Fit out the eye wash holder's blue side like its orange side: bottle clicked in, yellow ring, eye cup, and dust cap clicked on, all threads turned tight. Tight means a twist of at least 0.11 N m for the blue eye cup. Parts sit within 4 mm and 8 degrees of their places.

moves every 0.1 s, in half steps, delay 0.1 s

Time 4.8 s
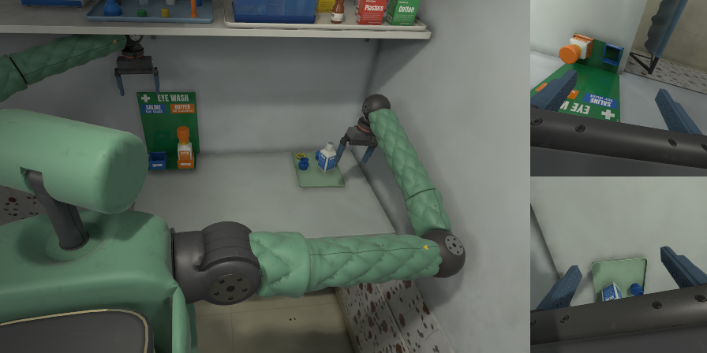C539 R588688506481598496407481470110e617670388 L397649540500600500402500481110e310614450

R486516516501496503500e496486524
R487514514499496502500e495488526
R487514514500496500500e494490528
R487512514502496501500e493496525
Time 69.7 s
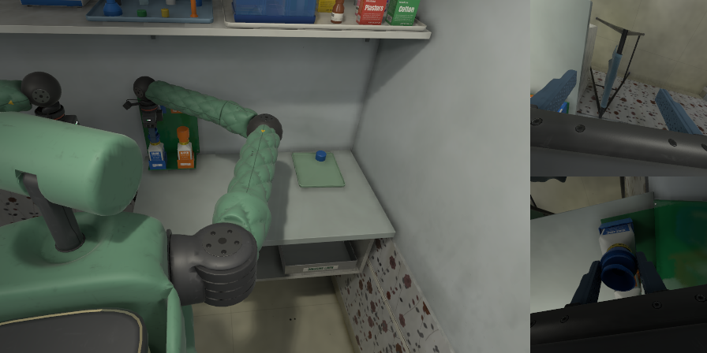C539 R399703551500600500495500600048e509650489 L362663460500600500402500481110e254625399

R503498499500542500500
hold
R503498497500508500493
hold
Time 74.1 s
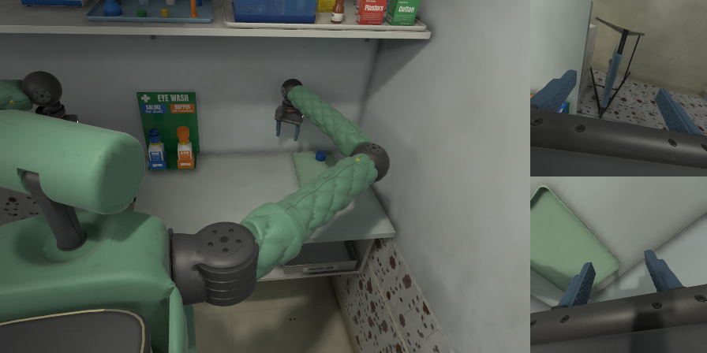C539 R541707569500600499405500531069e586650449 L363663460500600500402500481110e254624399

R598526520500472500500
R593528522500472500500e482512516
R594528524501474498500e478510521
R591528527501480498500e469510530
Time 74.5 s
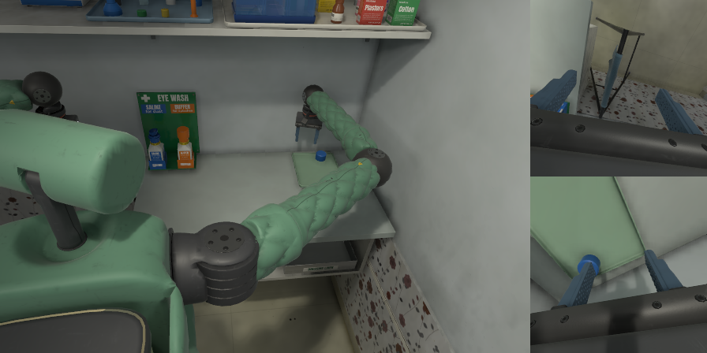C539 R563714574499600500401499510069e586652449 L363662460500600500402500481110e254624399

R580532527501486498500
R557524523503492499500
R530518516501496498500
R510508507501498498500
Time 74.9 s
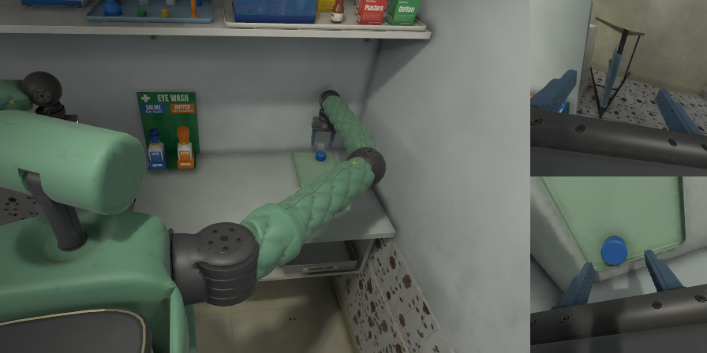C539 R577720579499600500400499501069e583654452 L363663460500600500402500481110e254624399

hold
hold
hold
R499496497
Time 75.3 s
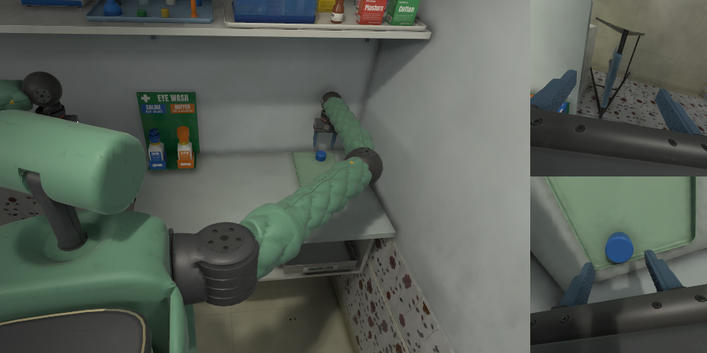C539 R579722580500600500400500500069e581654453 L363663460500600500402500481110e254624399

hold
R496496498
R495494498
hold
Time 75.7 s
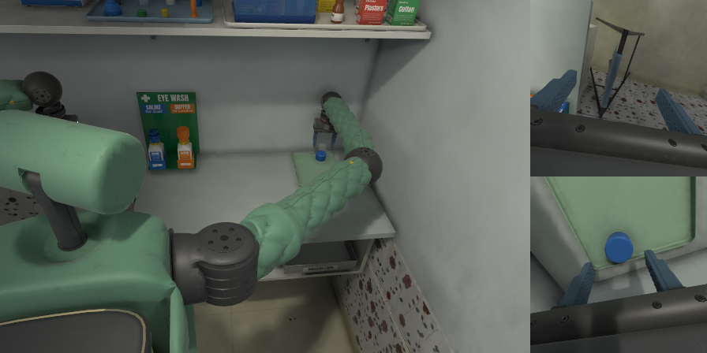C539 R579722581500600500400500500069e581655453 L363663460500600500402500481110e254624399

hold
hold
R497510497
R497526497
R499544497
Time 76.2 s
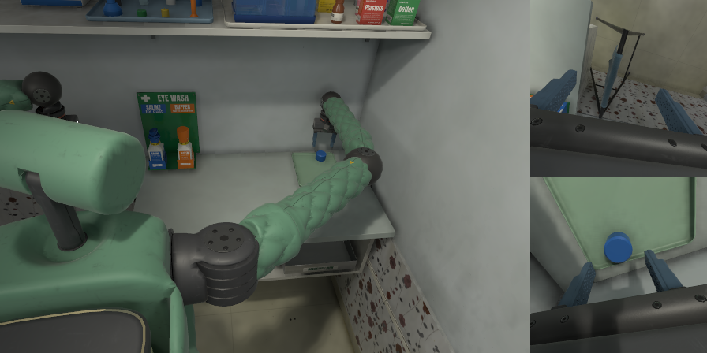C539 R578723580500600500400500501069e581655453 L363663460500600500402500481110e254624399

R499554497
R499548497
R499532497
R498516495
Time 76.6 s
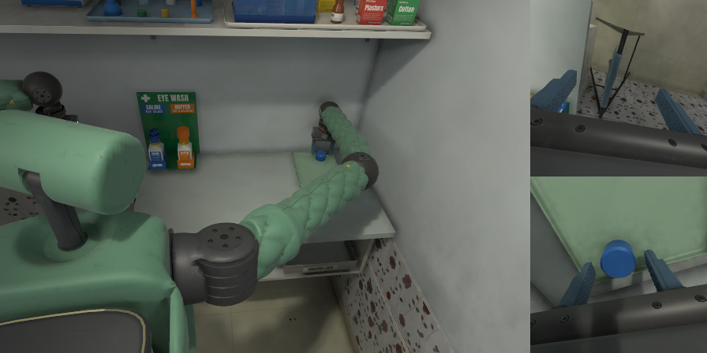C539 R579735581500600500400500500069e579661454 L363663460500600500402500481110e254624399

R497504497
R499498497
hold
hold
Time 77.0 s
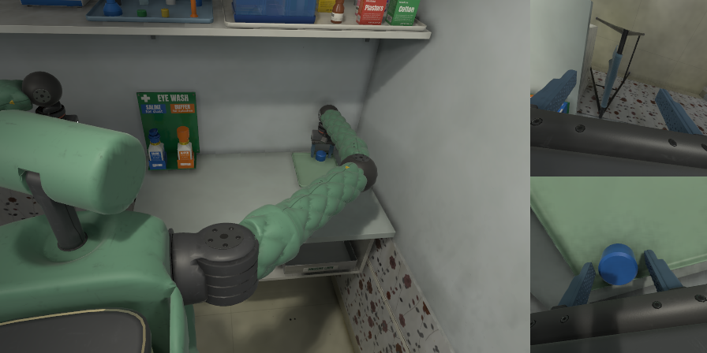C539 R578737580500600500400500500069e579661454 L363663460500600500402500481110e254624399

R499496497500500500469
hold
hold
hold
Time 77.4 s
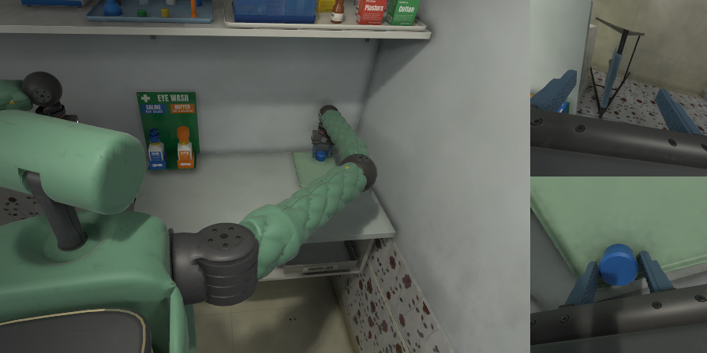C539 R579737580500600500400500500048e579661454 L363663460500600500402500481110e254624399

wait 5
R497494497
hold
hold
R499494497
hold
hold
R498480495
R492466492e488486512
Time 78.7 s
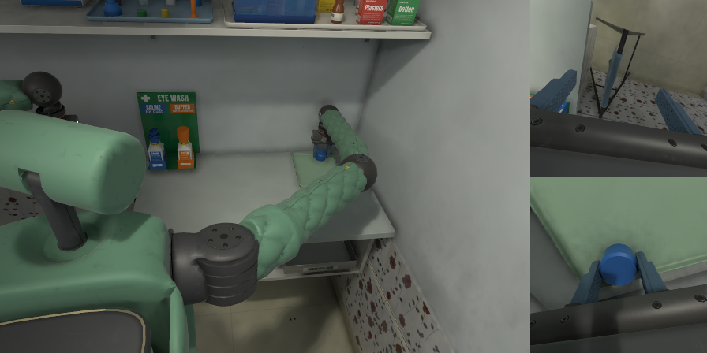C539 R579737580500600500400500500047e579661454 L363663460500600500402500481110e254624399

R473452482500502500500e500482500
R449446473500504500500e507486494
R430448466500506500500e508492492
R413448470500508500500e501492498
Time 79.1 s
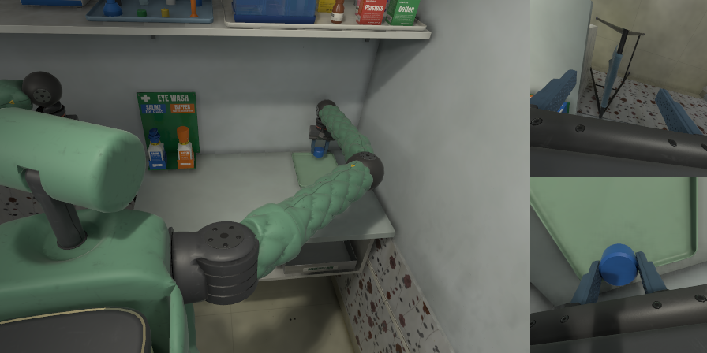C539 R573729577500600500400500502047e583657451 L363663460500600500402500481110e253624399

R403450472499510502500e492490508
R402456474499510502500e488494512
R401458476499510502500e483490519
R404462475498510499500
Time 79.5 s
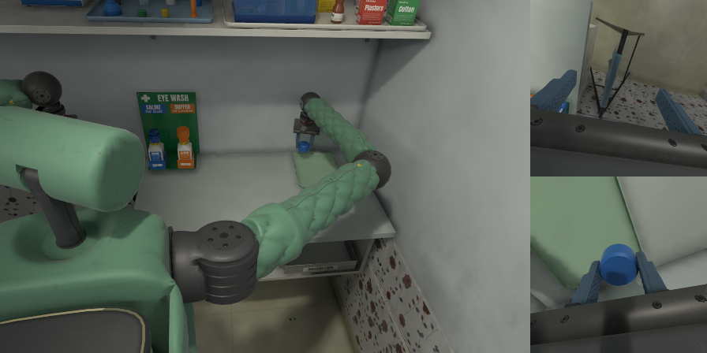C539 R553719572500600501400500509047e586653448 L363663460500600500402500481110e254624399

R401456478500512500500
R398460479500512500500
R400460479499510502500
R400462479499510502500e462494536
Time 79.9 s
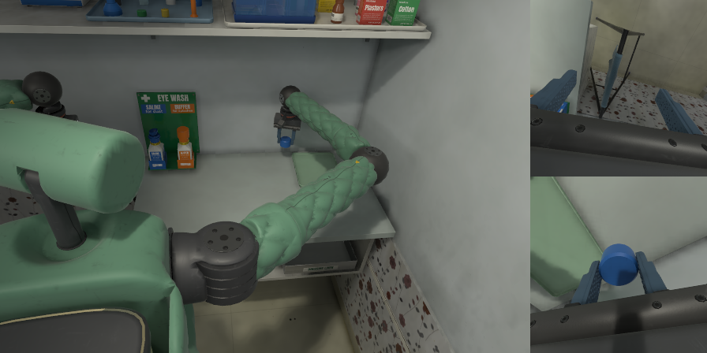C539 R532711568500600500402500518047e584652451 L363663460500600500402500481110e254624399

R402464480500512500500e459492539
R399462481500512500500e457492538
R397464480500510500500e450496543
R401462482500510500500e448496543
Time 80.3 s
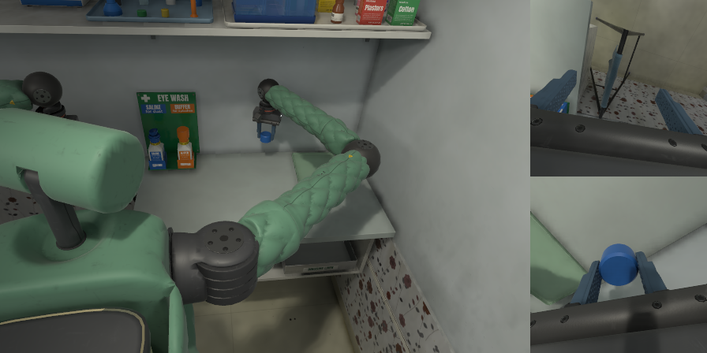C539 R507703564500600500404500527047e576649458 L363663460500600500402500481110e254624399

R399468481500510500500e446496542
R396466482500512500500e441496544
R398466483500512500500e439494543
R396464482499510502500e434494545
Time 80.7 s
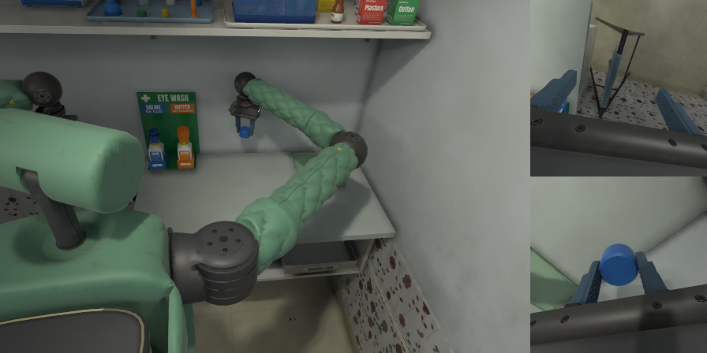C539 R488697561501600500406500534047e570647463 L363663460500600500402500481110e254624399

R398468483499510502500e432492544
R396468482500512500500
R395468484500512500500
R395470484500510500500
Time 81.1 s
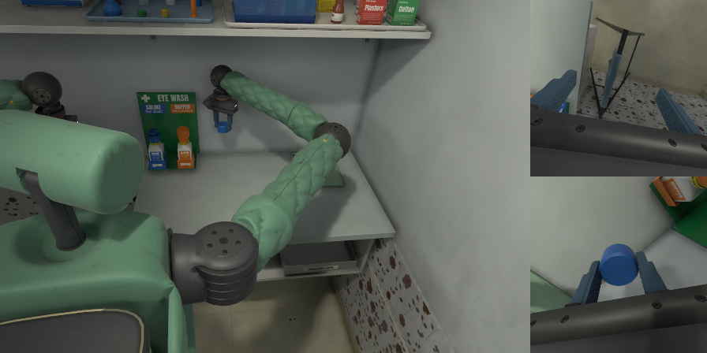C539 R465690558500600500409500542047e558644471 L363663460500600500402500481110e254624399

R395472484500510500500
R395472484502512501500e415490539
R395474484502512501500e411488537
R399476486500510500500e411490533
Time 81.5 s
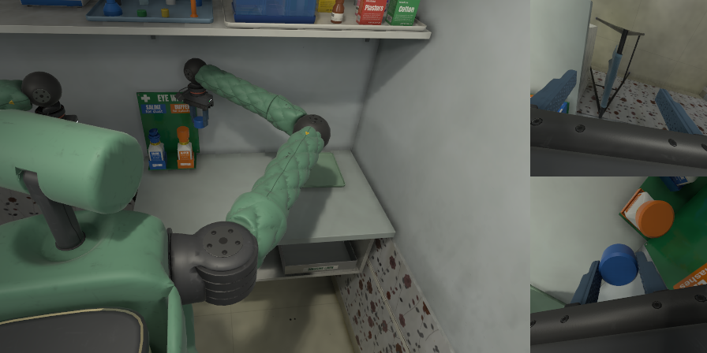C539 R440684555500600500414500550047e539641480 L363663460500600500402500481110e254624399

R399478486500510500500
R397478485502510501500
R395484486501510503500
R401494487499510502500e405500521
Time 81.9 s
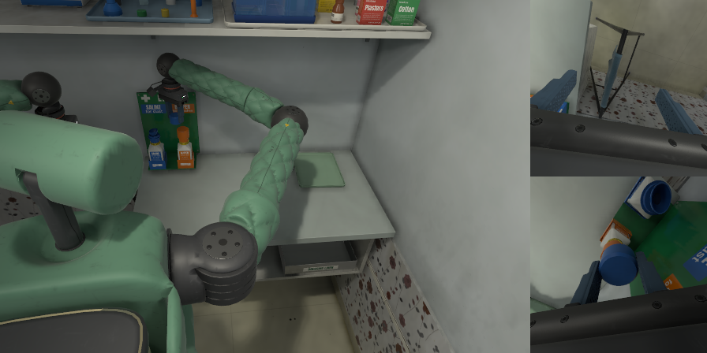C539 R419680553500600500417500556047e526640485 L363663460500600500402500481110e254624399

R414508488500506500500
R434520490502504501500
R463530494
R490528498
